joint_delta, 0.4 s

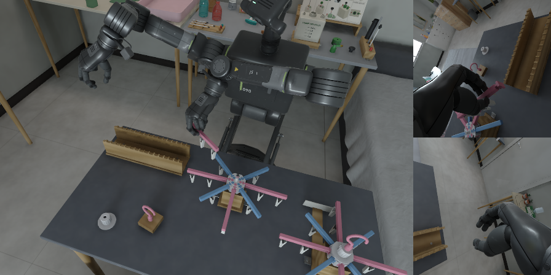R joints 157 63 -120 97 78 -105 55, 466 -458 340, -17 -16 -97, 77 -63 -4, 23, tips 15 28 125, 24 66 126, 6 66 125, -10 40 66, -22 39 60. L joints 131 1 -95 105 80 -76 74, 411 -125 217, 9 16 -98, -85 52 1, 7, tips 15 -36 124, 23 -58 125, 6 -58 125, -10 -42 56, -22 -42 51. Torso joints 171. Base. Camera 1001 114 861, -64 -23 -73, -39 92 6

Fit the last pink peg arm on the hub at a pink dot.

R500500500500500500500501t500500500i500500500m500500500r500501499l500500500 L517483491492522435597493t502481493i498510496m500510495r500500500l501501501 B500500500
